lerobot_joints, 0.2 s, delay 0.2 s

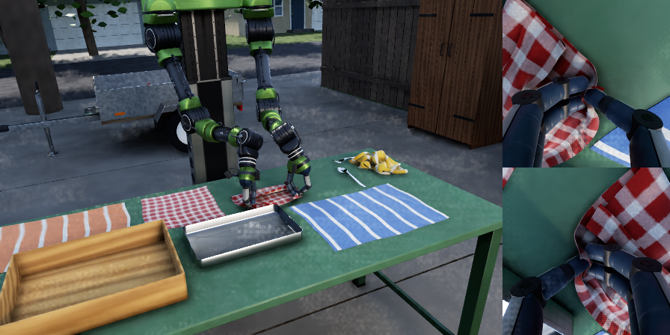R joints -19 24 71 -32 -72 -122, 634 -80 14, -2 2 -100, -82 57 3, 0, tips 0 -6 142, 12 7 144, -12 7 144. L joints -15 23 73 -29 -72 -126, 635 120 13, -4 -3 -100, 82 58 -5, 0, tips 0 6 141, 12 -6 144, -12 -6 143. Torso joints 638. Base. Camera 1787 -504 673, -86 33 -39, 38 93 -5
{"right_j1.pos": -19.5, "right_j2.pos": 23.8, "right_j3.pos": 70.5, "right_j4.pos": -31.7, "right_j5.pos": -72.1, "right_j6.pos": -121.9, "right_grip.pos": 0, "right_thumb_x.pos": 0.0, "right_thumb_y.pos": -5.5, "right_thumb_z.pos": 141.5, "right_index_x.pos": 11.5, "right_index_y.pos": 7.0, "right_index_z.pos": 143.6, "right_middle_x.pos": -11.5, "right_middle_y.pos": 6.8, "right_middle_z.pos": 143.8, "left_j1.pos": -15.0, "left_j2.pos": 22.5, "left_j3.pos": 72.6, "left_j4.pos": -29.3, "left_j5.pos": -71.7, "left_j6.pos": -126.3, "left_grip.pos": 0, "left_thumb_x.pos": 0.0, "left_thumb_y.pos": 5.9, "left_thumb_z.pos": 141.3, "left_index_x.pos": 11.5, "left_index_y.pos": -6.1, "left_index_z.pos": 143.7, "left_middle_x.pos": -11.5, "left_middle_y.pos": -6.0, "left_middle_z.pos": 143.5, "t1.pos": 637.6, "forward.pos": 0.0, "left.pos": 0.0, "turn_left.pos": 0.0}

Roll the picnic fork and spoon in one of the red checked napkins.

{"right_j1.pos": -19.7, "right_j2.pos": 24.3, "right_j3.pos": 69.5, "right_j4.pos": -31.6, "right_j5.pos": -72.3, "right_j6.pos": -121.7, "right_grip.pos": 0, "right_thumb_x.pos": 0.0, "right_thumb_y.pos": -0.3, "right_thumb_z.pos": 139.3, "right_index_x.pos": 11.5, "right_index_y.pos": 3.1, "right_index_z.pos": 142.5, "right_middle_x.pos": -11.5, "right_middle_y.pos": 2.9, "right_middle_z.pos": 142.6, "left_j1.pos": -15.0, "left_j2.pos": 22.7, "left_j3.pos": 72.0, "left_j4.pos": -28.8, "left_j5.pos": -71.6, "left_j6.pos": -126.1, "left_grip.pos": 0, "left_thumb_x.pos": 0.0, "left_thumb_y.pos": 0.8, "left_thumb_z.pos": 139.3, "left_index_x.pos": 11.5, "left_index_y.pos": -2.5, "left_index_z.pos": 142.6, "left_middle_x.pos": -11.5, "left_middle_y.pos": -2.1, "left_middle_z.pos": 142.5, "t1.pos": 637.1, "forward.pos": 0.0, "left.pos": 0.0, "turn_left.pos": 0.0}
